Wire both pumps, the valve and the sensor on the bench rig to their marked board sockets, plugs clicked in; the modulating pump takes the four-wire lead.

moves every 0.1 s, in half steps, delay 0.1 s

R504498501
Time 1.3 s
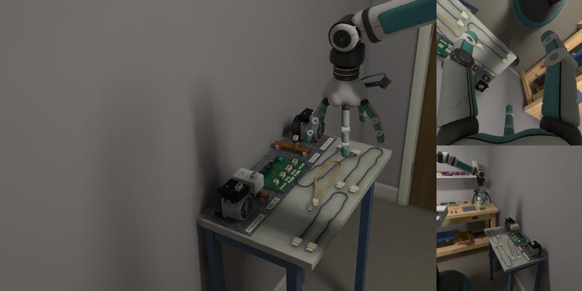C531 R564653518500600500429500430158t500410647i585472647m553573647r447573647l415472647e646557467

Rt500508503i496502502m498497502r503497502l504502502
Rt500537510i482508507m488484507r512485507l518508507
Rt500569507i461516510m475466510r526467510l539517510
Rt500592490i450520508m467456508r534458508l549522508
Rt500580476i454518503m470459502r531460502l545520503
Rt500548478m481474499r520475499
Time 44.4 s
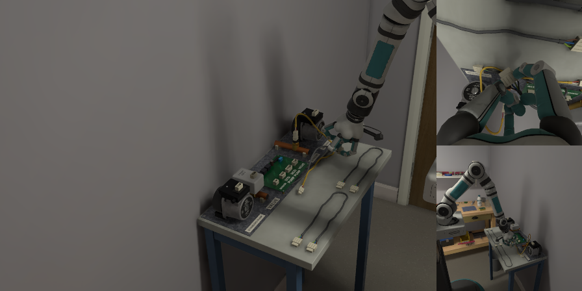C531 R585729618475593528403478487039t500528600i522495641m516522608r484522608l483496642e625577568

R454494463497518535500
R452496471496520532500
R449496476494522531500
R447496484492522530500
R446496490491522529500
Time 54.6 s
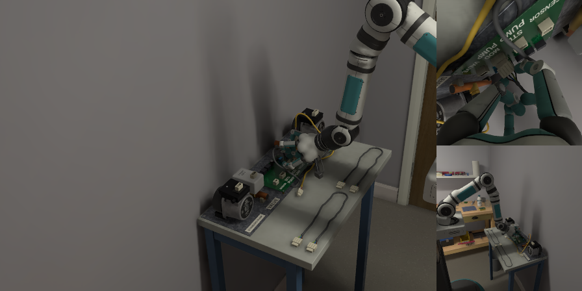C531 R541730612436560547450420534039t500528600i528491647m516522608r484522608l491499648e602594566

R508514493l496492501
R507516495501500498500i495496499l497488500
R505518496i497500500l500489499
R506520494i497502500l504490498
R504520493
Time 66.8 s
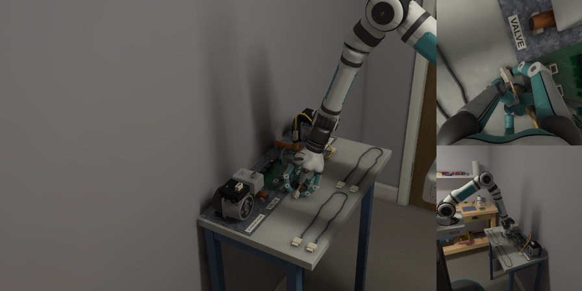C531 R545742580463591483524528593039t500528600i523492647m516522608r484522608l480494647e602592565

R502500501
hold
R503500499
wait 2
Rl501500500
Ri494502500l506502500
Ri489504496l513504493
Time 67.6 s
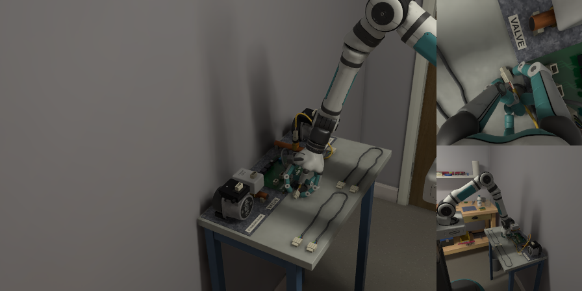C531 R545742580463591483524528593039t500528600i523492647m516522608r484522608l481494647e602593565

Ri487505493l513504493
Ri487505493l513504492
Ri487504492l512504491
Ri488504492l512504491
Ri487502492l512503492
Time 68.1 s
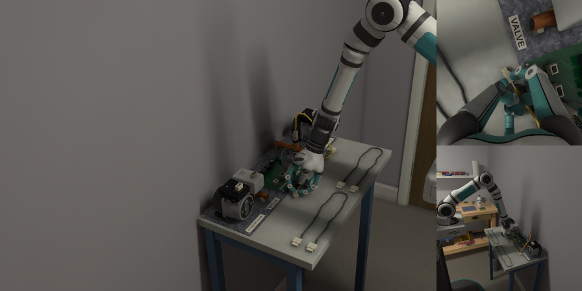C531 R545742580463591483524528593039t500528600i514497643m516522608r484522608l491498642e602592565

Rl510502494
Rl508501495
hold
hold
hold
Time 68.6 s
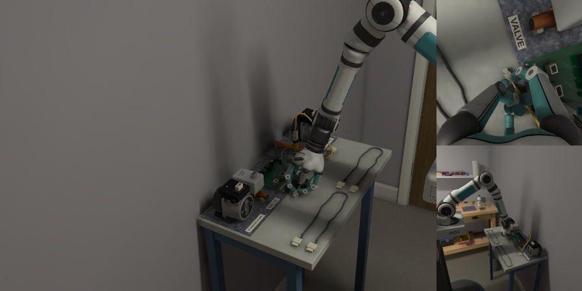C531 R545742580463591483524528593039t500528600i514498643m516522608r484522608l493498640e602592565

hold
R518498492
R534496485
R541498480
R541500480
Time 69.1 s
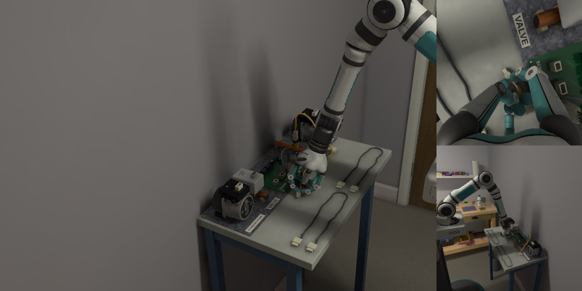C531 R548742579463591483525528593039t500528600i513498643m516522608r484522608l492499640e603591565

R536502481
R529502484
R518502492
hold
hold
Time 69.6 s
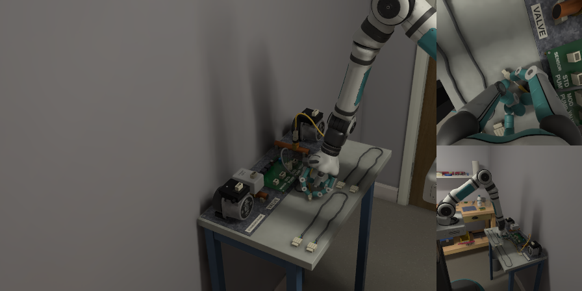C531 R556742574462591483525527593039t500528600i513497643m516522608r484522608l493500640e605589564

Ri505498499l494498500
Ri506498500
Ri506498500l494498500
Ri506498499l494498500
Ri506498499l492497502
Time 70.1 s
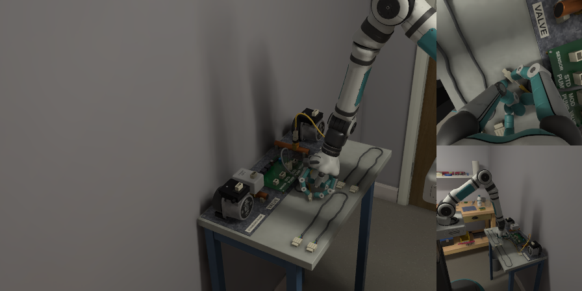C531 R556742574463591483525528593039t500528600i518495642m516522608r484522608l488498640e605589564

Ri503499502l492497505
Ri498500502l497498504
Ri494501501l501499502
Ri495501501l501499502
R503498499i498500502l500499502
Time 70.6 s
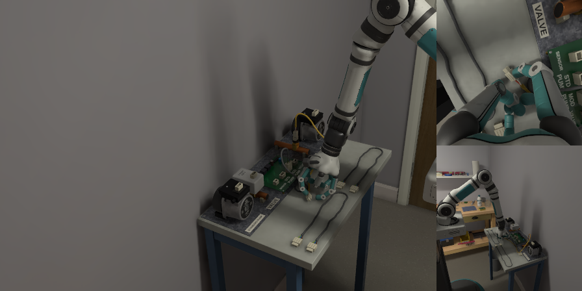C531 R556742574463591483524528593039t500528600i520494643m516522608r484522608l481495644e605589564

Ri498500502l499499503
Ri497500501
Ri497500501
Ri500499501l498499500
Ri506498501
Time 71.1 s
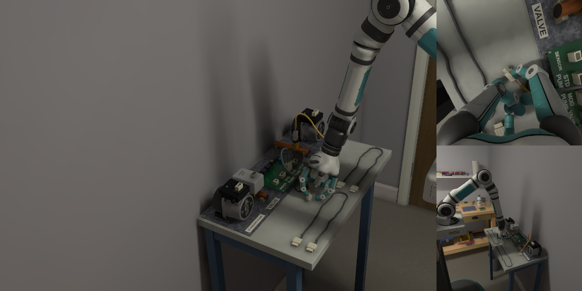C531 R556742574463591483524528593039t500528600i518494646m516522608r484522608l481494647e605589564

Ri506498500
Ri506498499l499500500
Ri506498499
Ri501500499
Ri498501500l499500501
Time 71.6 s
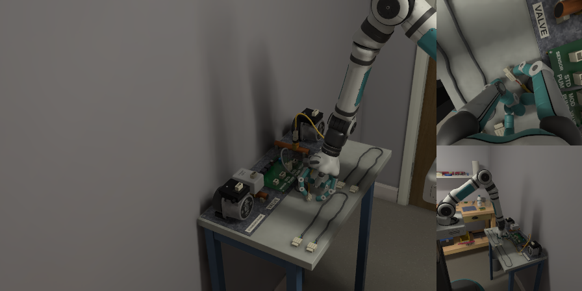C531 R556742574463591483524528593039t500528600i525492645m516522608r484522608l479493646e605589564

hold
hold
Rl499500500
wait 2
R503476502
R507452504502496501500l499501500
R514452508505484503500
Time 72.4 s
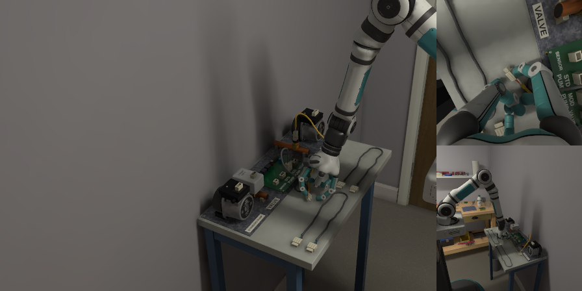C531 R556741574463591483525528593039t500528600i522493645m516522608r484522608l479493647e606587564

R520464509510472503500i499500501l501500500
R522472514513466505500
R523474515513466505500l501499500
R528476516511466504500
R529478518512464502500
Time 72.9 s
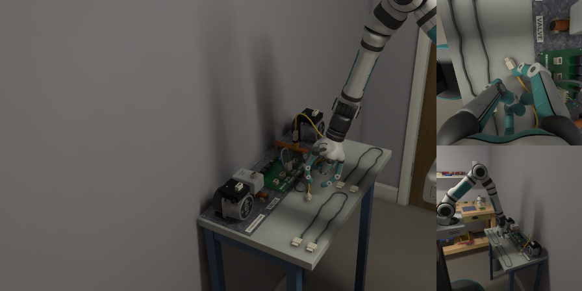C531 R561731578464592482500519598039t500528600i522493646m516522608r484522608l479493647e614580562

R529482521514466503500
R529482521514466503500
R531484522512466502500
R529486526512466502500
R527486526512464502500
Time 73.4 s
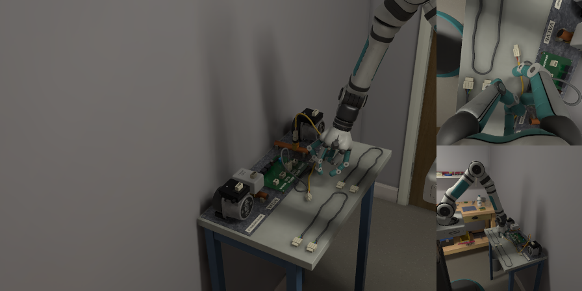C531 R568726583467593482467506594039t500528600i521493646m516522608r484522608l479493647e620576562

R526488528513464501500
R522490531513466501500
R519490531513466501500
R519492531513466501500
R518494533513466501500
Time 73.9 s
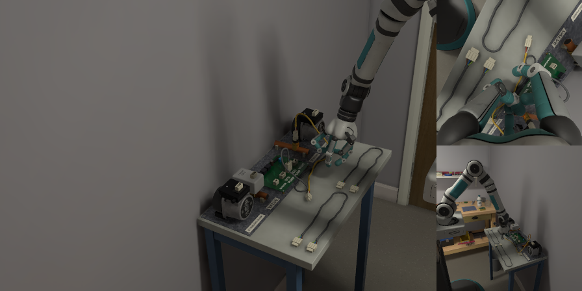C531 R575723591471594484438495578039t500528600i521493646m516522608r484522608l479493647e624575564

R515496534512466500500
R513496535513464498500
R509498533513464498500
R509498533512466500500
R512498532512466500500
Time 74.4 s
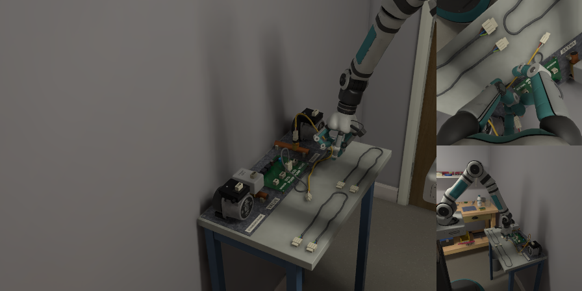C531 R578722601477596486416487552039t500528600i521493646m516522608r484522608l479493647e625576566

R512498532513464498500
R509498533511464497500
R509498533511466497500
R509498533512466495500
R510498531512464495500
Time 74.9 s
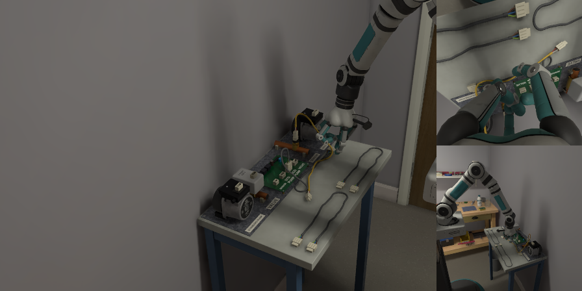C531 R581722610483598489403485520039t500528600i521493646m516522608r484522608l479493647e626577569

R510498531510464494500
R512498532510466494500
R509496533510466494500
R510498531510464494500
R509498533510464494500
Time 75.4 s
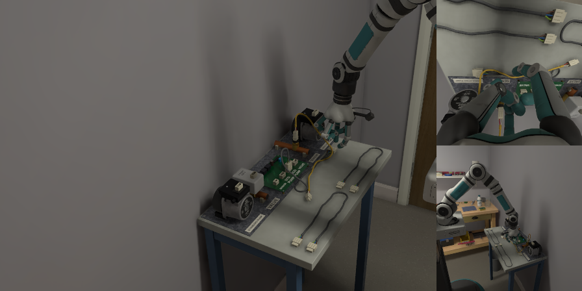C531 R583722619491599494402490485039t500528600i521493646m516522608r484522608l479493647e625579571

R510498531508466493500
R509496533508466493500
R510498531509464491500
R510498531508464491500
R508500530508466491500
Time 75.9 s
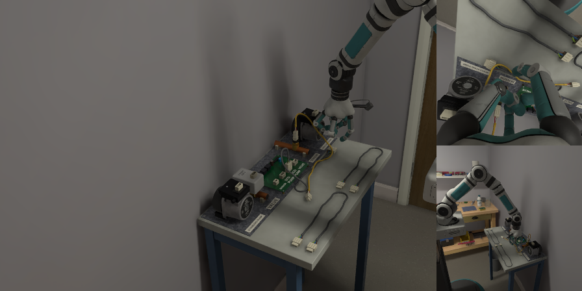C531 R586722629498600501412499452039t500528600i521493646m516522608r484522608l479493647e624582573

R509500533508466491500
R510502531506466490500
R513506535505472491500
R512514536504480493500
R509522528502490497500
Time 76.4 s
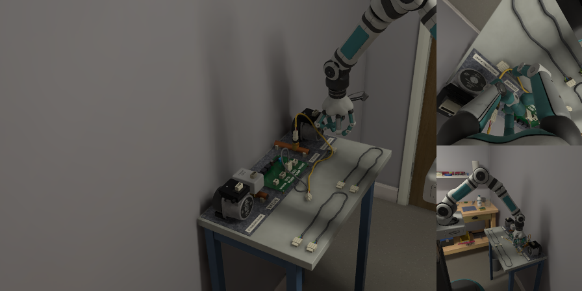C531 R588723638506600507431509428039t500528600i521493646m516522608r484522608l479493647e623585576

R505526516
R503518506
hold
hold
hold
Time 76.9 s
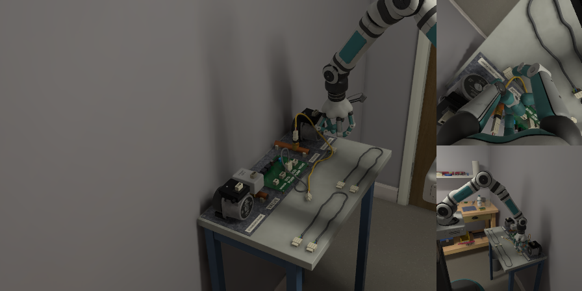C531 R590728643507599508435510425039t500528600i521493646m516522608r484522608l479493647e622590580

hold
hold
hold
Ri506498500l494498500
hold
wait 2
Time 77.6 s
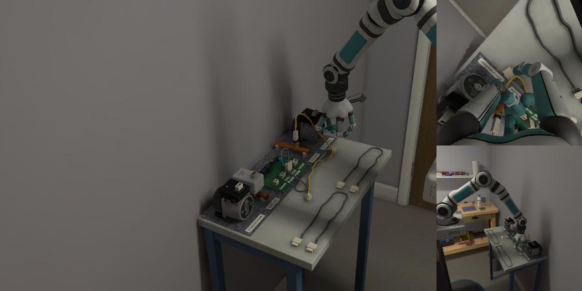C531 R590728642507599508435510425039t500528600i525492646m516522608r484522608l476492646e622590580

Rl499500500
hold
hold
hold
hold
R506478490510496494500
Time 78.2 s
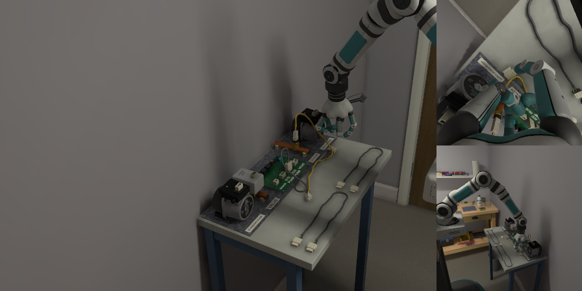C531 R590728642507599508435510425039t500528600i527491646m516522608r484522608l473491646e622590580

R506464481519492487500
R497486480520490484500
R488522489520488481500
R480548498520488484500
R478558502520488488500
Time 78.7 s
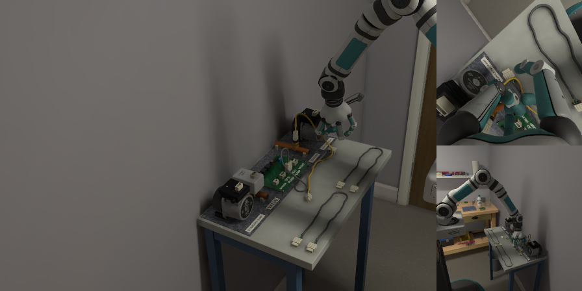C531 R589727640518595525444531423039t500528600i527491646m516522608r484522608l473491646e618587575

R482558499513490493500
R486554497
R490544497
R493532496
R497514496
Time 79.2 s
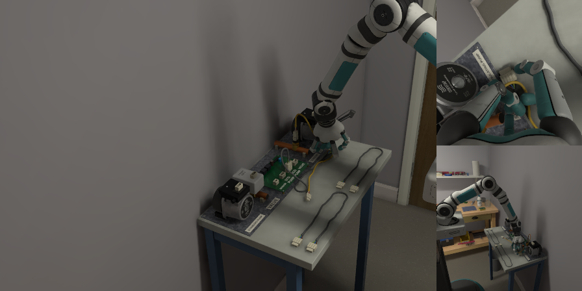C531 R584742640521592533450539423039t500528600i527491646m516522608r484522608l473491647e609598578

R502504497501500498500
hold
hold
R503498499
R511498492
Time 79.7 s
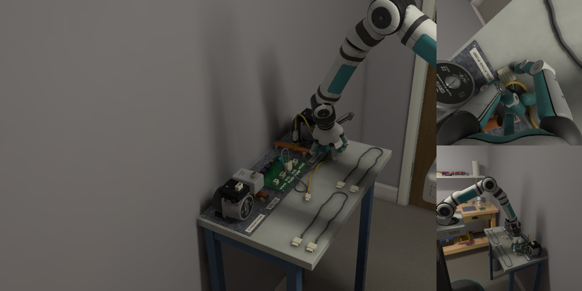C531 R584743639522592533450540423039t500528600i527491646m516522608r484522608l473491647e608600578

R520498484500502500500
R523500479502510501500
R520502477503520499500
R518502476502528497500
R518500476502530497500
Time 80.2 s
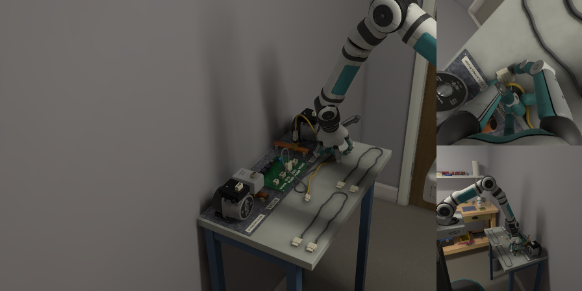C531 R588744635525591532442541429039t500528600i527491646m516522608r484522608l473491647e608598577

R515500477504528497500
R513500480504524497500l500501500
R511500488501516498500
hold
R503498499l501500500
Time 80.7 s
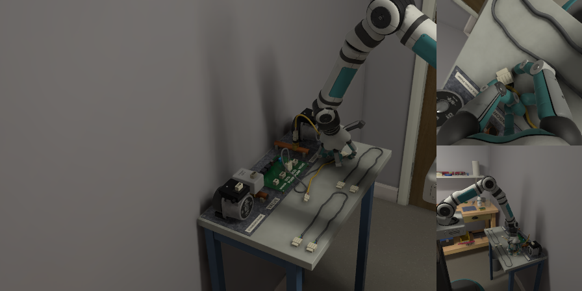C531 R592744630533590528430543443039t500528600i527491646m516522608r484522608l473492647e606599576

Rl500499500
hold
hold
R501500498502508497500
R498500499504516493500
R496500500505518491500
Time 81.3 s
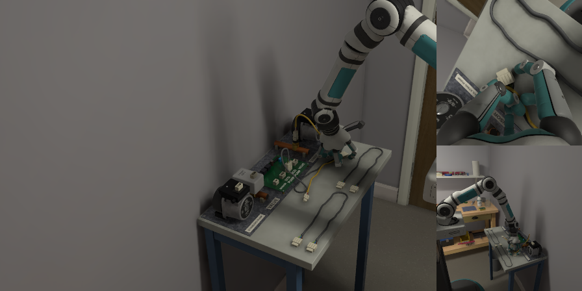C531 R592744630536589527428545447039t500528600i527491646m516522608r484522608l472491647e606600576

R496500500504516493500
R499500497502510497500
hold
hold
hold
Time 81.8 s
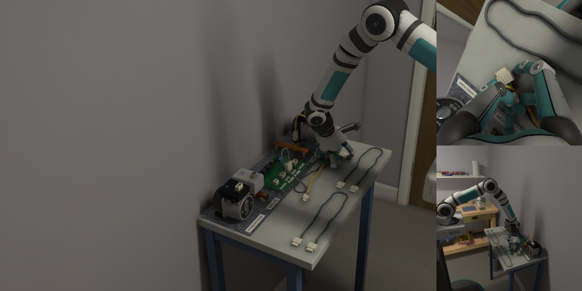C531 R591744630542587525426549455039t500528600i527491646m516522608r484522608l472491647e603603576

Rl506502500
hold
Rl506502500
Rl505502499
Rl506503499
Rl506503498
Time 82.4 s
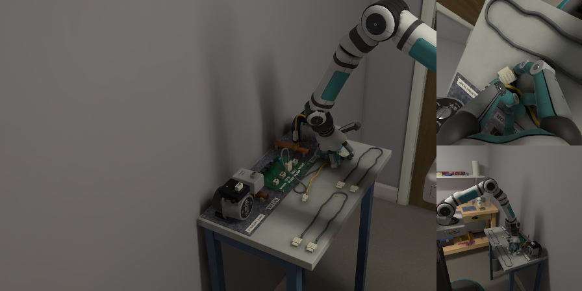C531 R591744630542587525426549455039t500528600i527491646m516522608r484522608l478493647e603603576

Rl505503499
Rl502502499
Rl498500500
Rl495499501
Rl491497501
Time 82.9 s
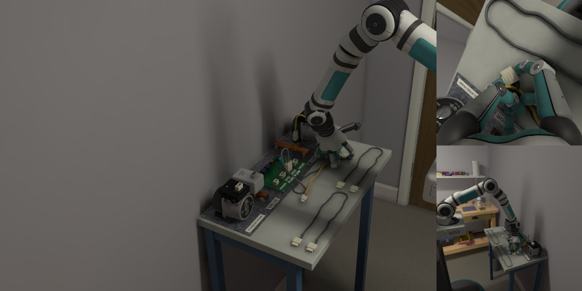C531 R591744630542587525426549455039t500528600i527491646m516522608r484522608l482495646e603603576

Rl491497502
Rl491496502
Rl500499501
Rl505501500
Rl508503499
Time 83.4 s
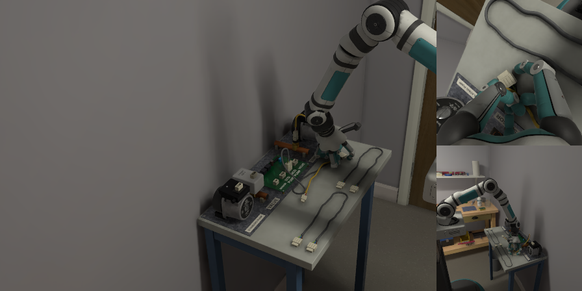C531 R591744630542587525426549455039t500528600i527491646m516522608r484522608l473491648e603603576

R501498498l509504498
R499498497l510505496
R498496495l509505496
R498496495l503502498
Rl496499501
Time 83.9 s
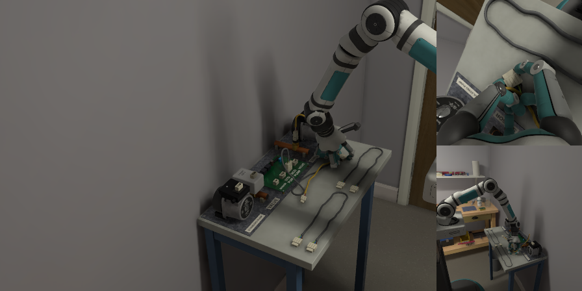C531 R591744629542587525426549455039t500528600i528491647m516522608r484522608l485496645e603603576

Ri498500500l491496503
Rl491495503
Ri499500500l495497502
Rl500499500
Rl502501499
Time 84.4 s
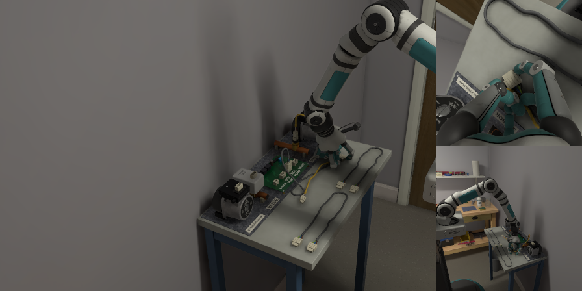C531 R590744629542587525426549455039t500528600i527491647m516522608r484522608l476492648e603603575

R501498498
R496500495500494500500
R491500491500490500500
R491500488
R491498491
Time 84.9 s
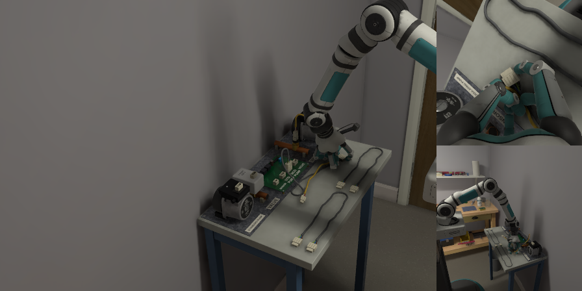C531 R589744628541587527428549452039t500528600i527491647m516522608r484522608l478493647e602603575

R498498495
R505498496
hold
hold
Ri498501500
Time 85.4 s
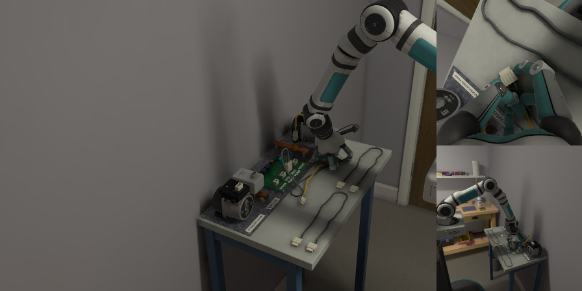C531 R588744626541587527428549451039t500528600i527491647m516522608r484522608l478493647e602602574

Ri494502501l506502500
Ri487504494l513505493
Ri487504494l513505493
Ri487504493l513504493
Ri486502493l514502493
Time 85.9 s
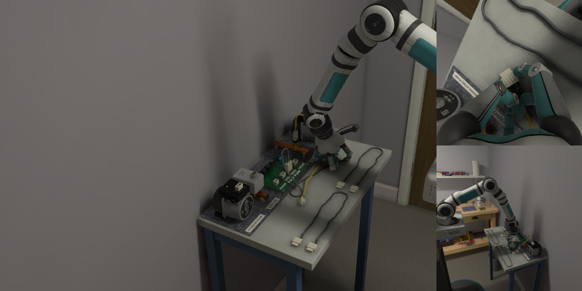C531 R588744626541587527428549452039t500528600i522494646m516522608r484522608l482497645e602602574

Ri486501493l514500492
hold
hold
Rl513500493
hold
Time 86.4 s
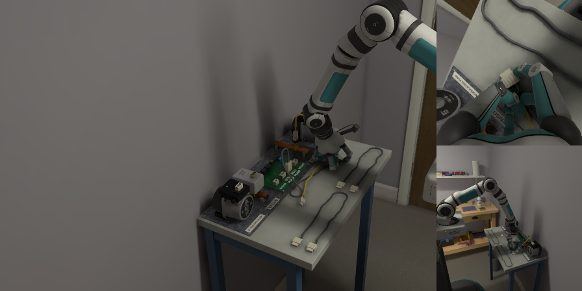C531 R588744626541587527428549452039t500528600i522495646m516522608r484522608l482497644e602602574

hold
R508482498502502505500
R520468497504506514500
R536468497506512522500
R548478497507518529500
R549480502506520533500
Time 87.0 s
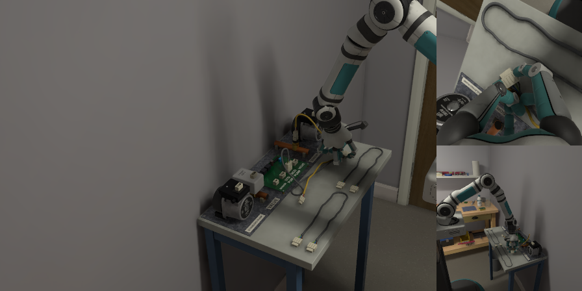C531 R593739626532590528419542458039t500528600i522495646m516522608r484522608l482497644e607595573

R544476511506518533500
R535470520506516533500
R527468526506516533500
R520466530506514533500
R515466531505514535500
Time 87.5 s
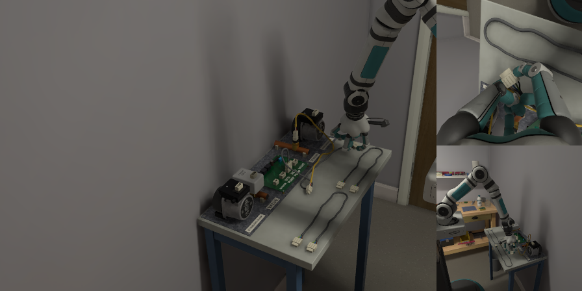C531 R602732631507595530404515475039t500528600i522494646m516522608r484522608l482497644e623583573

R511466529505514535500
R508466530505514535500
R505464532505514535500
R500466532504516534500
R495466529499516534500
